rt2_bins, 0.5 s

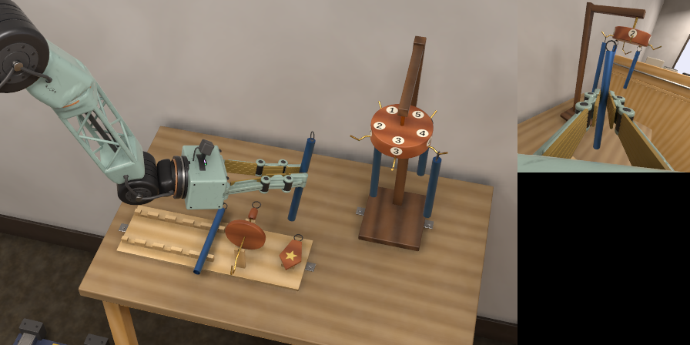R 740 -758 1035, 44 -87 -21, -88 -47 10, 16. Camera -459 -1065 2414, 64 21 -74, 27 -96 -3

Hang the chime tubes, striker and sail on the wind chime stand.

0 129 72 151 104 97 102 255
